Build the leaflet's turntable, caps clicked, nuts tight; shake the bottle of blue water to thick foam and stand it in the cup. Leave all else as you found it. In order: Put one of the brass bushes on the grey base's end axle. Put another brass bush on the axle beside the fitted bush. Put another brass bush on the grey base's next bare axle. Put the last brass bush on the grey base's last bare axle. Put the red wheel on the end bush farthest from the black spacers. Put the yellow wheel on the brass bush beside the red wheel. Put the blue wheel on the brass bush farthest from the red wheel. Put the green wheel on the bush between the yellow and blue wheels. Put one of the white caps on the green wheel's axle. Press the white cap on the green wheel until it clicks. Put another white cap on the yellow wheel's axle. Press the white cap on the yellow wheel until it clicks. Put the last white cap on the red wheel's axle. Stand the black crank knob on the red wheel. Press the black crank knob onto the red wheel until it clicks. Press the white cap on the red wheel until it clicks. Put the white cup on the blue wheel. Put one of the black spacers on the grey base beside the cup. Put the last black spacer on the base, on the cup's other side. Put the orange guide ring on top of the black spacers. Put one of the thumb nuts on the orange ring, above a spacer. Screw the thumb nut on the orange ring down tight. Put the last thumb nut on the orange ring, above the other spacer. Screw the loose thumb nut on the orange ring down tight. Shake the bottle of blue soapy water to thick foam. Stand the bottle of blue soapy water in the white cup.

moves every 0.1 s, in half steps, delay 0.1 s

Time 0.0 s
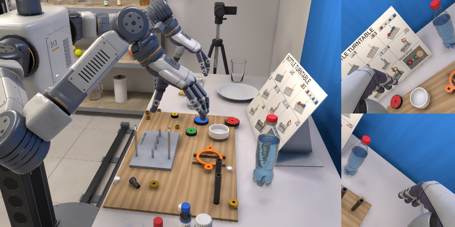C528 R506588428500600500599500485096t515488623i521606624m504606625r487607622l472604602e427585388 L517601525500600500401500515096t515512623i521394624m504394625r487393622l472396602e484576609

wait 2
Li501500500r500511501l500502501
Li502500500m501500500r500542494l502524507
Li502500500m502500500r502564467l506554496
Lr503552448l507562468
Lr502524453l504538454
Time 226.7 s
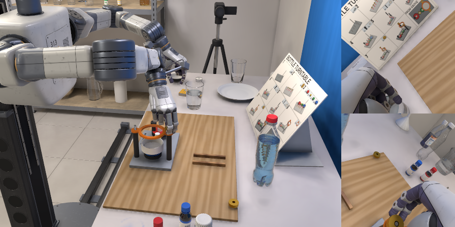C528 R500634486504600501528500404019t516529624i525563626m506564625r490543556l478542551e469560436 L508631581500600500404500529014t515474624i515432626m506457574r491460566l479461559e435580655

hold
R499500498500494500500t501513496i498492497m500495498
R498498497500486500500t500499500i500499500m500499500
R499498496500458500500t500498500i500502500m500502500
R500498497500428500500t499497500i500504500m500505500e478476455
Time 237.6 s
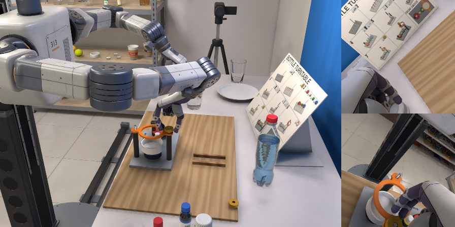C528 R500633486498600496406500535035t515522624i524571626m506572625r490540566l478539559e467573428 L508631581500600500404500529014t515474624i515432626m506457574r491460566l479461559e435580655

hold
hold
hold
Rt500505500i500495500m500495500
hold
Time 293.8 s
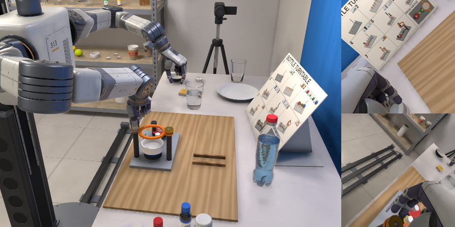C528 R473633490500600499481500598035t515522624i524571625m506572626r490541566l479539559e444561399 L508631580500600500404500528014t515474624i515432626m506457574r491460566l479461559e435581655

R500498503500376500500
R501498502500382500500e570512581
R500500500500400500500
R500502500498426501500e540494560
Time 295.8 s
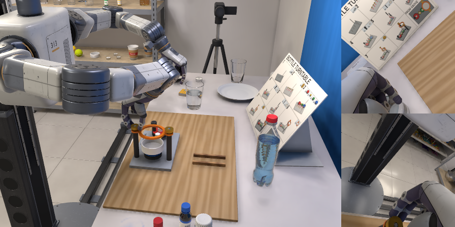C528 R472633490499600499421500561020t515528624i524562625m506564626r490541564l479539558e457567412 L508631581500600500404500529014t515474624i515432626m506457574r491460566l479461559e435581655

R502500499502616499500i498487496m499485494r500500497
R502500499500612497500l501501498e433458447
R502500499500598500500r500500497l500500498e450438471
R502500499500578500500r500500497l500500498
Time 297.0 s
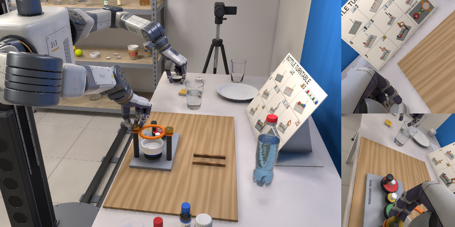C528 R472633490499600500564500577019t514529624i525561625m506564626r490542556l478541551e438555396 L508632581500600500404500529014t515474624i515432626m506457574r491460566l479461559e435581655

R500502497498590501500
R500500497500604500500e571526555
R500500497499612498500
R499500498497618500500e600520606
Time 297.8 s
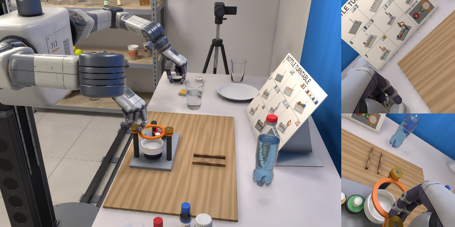C528 R473634490500600501583501444019t515528624i525561625m506564626r490542556l478541551e464563423 L508632581500600500404500528014t515474624i515432626m506457574r491460566l479461559e435581655

R497500500497592500500e520458577
R497500500498562501500
R497500500501530502500
hold
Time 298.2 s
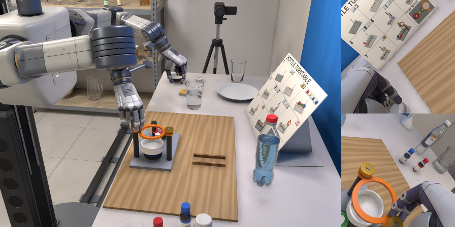C528 R473634490501600499540499408019t515528624i525561625m506563626r490542556l478541551e469554439 L508632581500600500404500529014t515474624i515432626m506457574r491460566l479461559e435581655

R497500500
hold
R500500500500500500500
hold
hold
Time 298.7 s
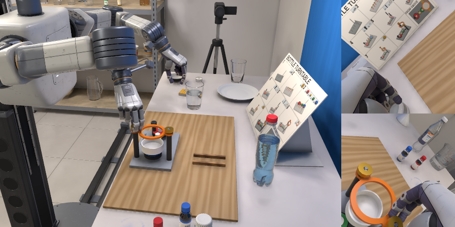C528 R473634490501600499538499408019t515528624i525561625m506563626r490542556l478541551e469555440 L508632581500600500404500529014t515474624i515432626m506457574r491460566l479461559e435581655

hold
R497500500501494502500t501520493i497490496m500487494r500501500
R497500500501486502500t500509498i499496499m500495498
R497500500501458502500t500499500i500501500m500501500r500499500
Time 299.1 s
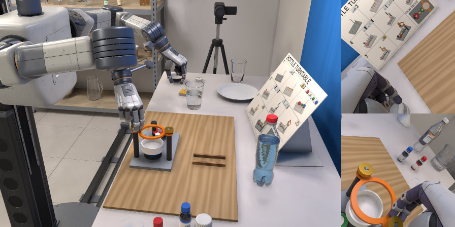C528 R473634490500600499541499409019t515528624i524561625m506563626r490542556l478541551e469555440 L508632581500600500404500529014t515474624i515432626m506457574r491460566l479461559e435581655

R497500500502428499500t499497500i501502500m500503500r500499500
R497500500502400499500t499496500i500504500m500505500e472470446
R499498498500384500500t499493500i500509500m500508500r500500503l500500502
R500498500500376500500i499510499m500506500r500499504l500499503e441468402
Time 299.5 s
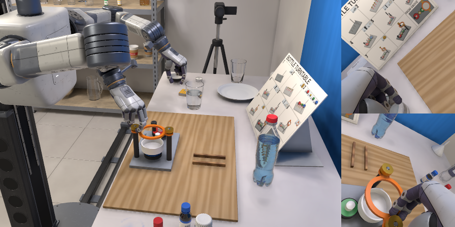C528 R473634490500600500582500443027t515524624i525566626m506567626r490541556l478541551e466551433 L508632581500600500404500529014t515474624i515432626m506457574r491460566l479461559e435581655

R500498500500376500500t500498500i499506499r500499507l501498506
R500498500502374499500t500501500i499501500l500499504e409482383
R499498498502376499500r500499503
R499500498502382499500r500500502l500500502e418466433
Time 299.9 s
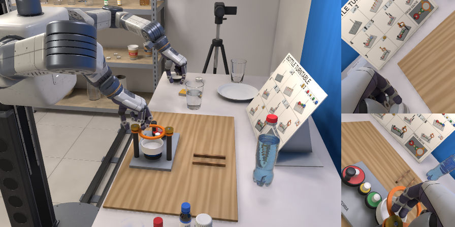C528 R472634490499600500597501525036t515521624i524573625m506572626r490540563l478540556e453546413 L508631581500600500404500529014t515474624i515432626m506457574r491460566l479461559e435581655

R500500500503392500500r500500502
R504498502503416500500m500499500
R506496501502444499500r500500502l500500502
R503498500500466500500e501450536
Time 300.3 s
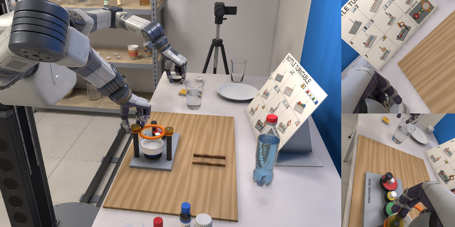C528 R472634490500600500559500581035t515522624i524572625m506572626r490540565l478539558e441536407 L508631581500600500404500528014t515474624i515432626m506457574r491460566l479461559e435581655

R502500499501476502500e502472520
R502500499501478502500l501500500e501490509
R502500499500476500500e501500502
R502500499499476498500e501514487
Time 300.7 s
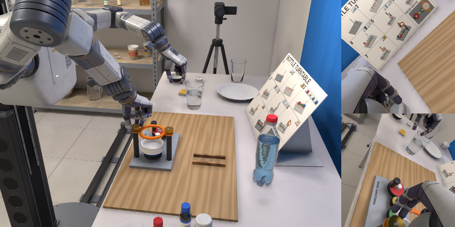C528 R472633490499600500544500590035t515522624i524572625m506571626r490540566l479539559e441529412 L508632581500600500404500529014t515474624i515432626m506457574r491460566l479461559e435581655

R501500502500476500500e500536468
R498500501500476500500
R499500498500476500500
R499500498500470500500e495584452
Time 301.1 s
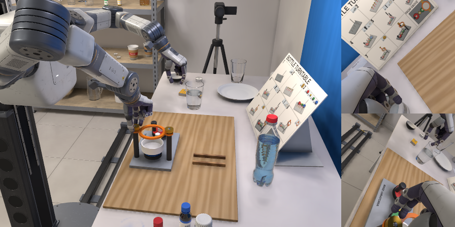C528 R473633490500600500528500596035t515522624i524572625m506571626r490540566l479539559e441536407 L508632581500600500404500529014t515474624i515432626m506457574r491460566l479461559e435581655

R500502500500450500500e501620450
R500502500500428500500e514628468
R500500497501412502500
R502500499501396502500
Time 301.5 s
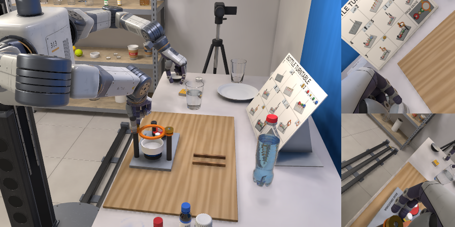C528 R473634490500600499489501599035t515522624i524572625m506571626r490540566l479539559e442557398 L508631581500600500404500528014t515474624i515432626m506457574r491460566l479461559e435581655

R500500503500382500500e570536561
R500500503500374500500
R501500502500380500500e571510582
R500500500500400500500
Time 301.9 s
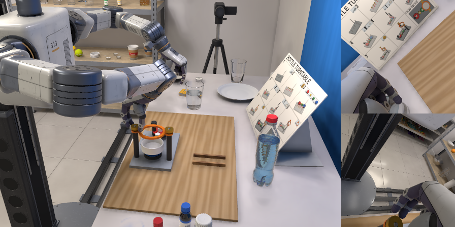C528 R472633490500600500420500560035t515522624i524572625m506571626r490540566l479539559e454567408 L508631581500600500404500528014t515474624i515432626m506457574r491460566l479461559e435581655

R500500500499426498500
R500500500497462500500
hold
R502500499500498500500
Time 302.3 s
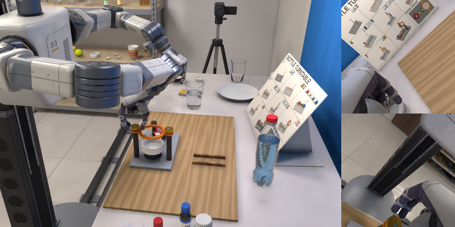C528 R473633490500600500402500521035t515522624i524572625m506571626r490540566l479539559e462568419 L508632581500600500404500529014t515474624i515432626m506457574r491460566l479461559e435581655

hold
hold
Rt500502500i500497500m500497500
R500500500499502498500t500504500i500495500m500494500
R500500500500504500500i500495500e498494497
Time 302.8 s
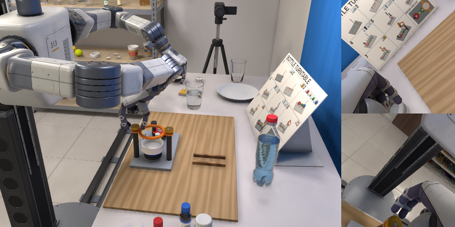C528 R473633490500600500402500520034t515522624i524571625m506571626r490540566l479539559e462568419 L508631581500600500404500529014t515474624i515432626m506457574r491460566l479461559e435581655

R500500500500506500500t500504500i500495500m500494500e497492495
R500500500500514500500t500503501i500495500m500494500e494494492
R500502500500528500500t500503500i500495500m500499499
R500502500500560500500t500499500i500494500
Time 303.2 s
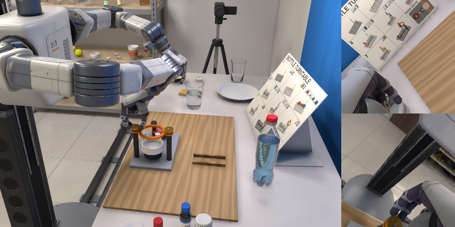C528 R473633490500600500403500526024t515526624i524565626m506565626r490540566l479539559e462567418 L508632581500600500404500528014t515474624i515432626m506457574r491460566l479461559e435581655

R502502499500590500500t501509497i499496498m500493497r500500499e452494436
R500500497500610500500t502518495i498492497m500489496r500500497l500500497
R502500499500616500500t503526492i498489496m500486495
R502500499500614500500i498488496m499486495r500500497e432472438
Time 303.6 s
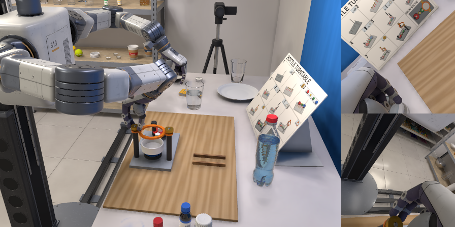C528 R473633490500600499432500573021t515528624i524563625m506564625r490540565l479539559e453566407 L508631581500600500404500529014t515474624i515432626m506457574r491460566l479461559e435581655

R500500500502610499500r500500497l501500498
R500500500500590497500t503523492i497488496m499486494l501501498e455440475
R500500500502570499500r500500497l500501498
R502500499500560500500r500500497l500500498
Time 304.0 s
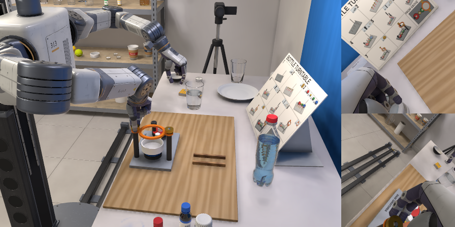C528 R473634490500600500500500600019t515529624i524563625m505564625r491540561l479540555e441558397 L508631581500600500404500529014t515474624i515432626m506457574r491460566l479461559e435581655

R500500497500556500500e488456504
R499500498500556500500r499501497l500500498e490490497
R499500498500558500500e492528489
R499500498500562500500
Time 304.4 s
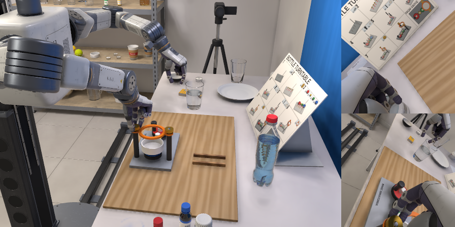C528 R473634490500600500539500592019t515529624i524563625m505563625r491540558l479540553e439550398 L508631581500600500404500529014t515474624i515432626m506457574r491460566l479461559e435581655

R500500500500562500500r500501499l500501499
R500500500498572501500
R499500498498586501500
R500500500500600500500i498487496m501487495r500502499l500501499e565532547
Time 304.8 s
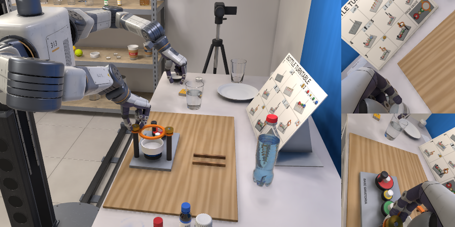C528 R473634490499600500575500567019t515529624i524563625m505564625r490541557l478541552e440559396 L508631581500600500404500529014t515474624i515432626m506457574r491460566l479461559e435581655

R500500500499610498500
R500500500497616500500e600524603
R500500500498620501500e594520612
R500500500498620501500e580486627
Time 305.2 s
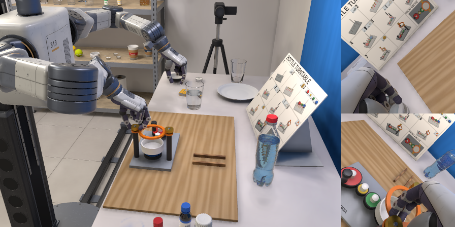C528 R473634490500600501600500499019t515529624i525563625m507564626r490543556l478542551e455565409 L508632581500600500404500528014t515474624i515432626m506457574r491460566l479461559e435581655

R500502500498620501500e563444630
R499500498496614501500e541420620
R499500498496598501500e524446589
R499500498497574502500
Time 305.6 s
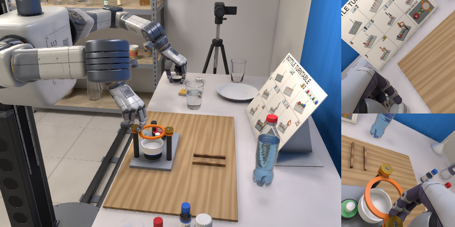C528 R473634490501600501567500426019t514529624i525562625m507564626r490543556l478542551e468556433 L508631581500600500404500529014t515474624i515432626m506457574r491460566l479461559e435581655

R499500498500540503500
hold
R497500500500502500500t504524491
hold
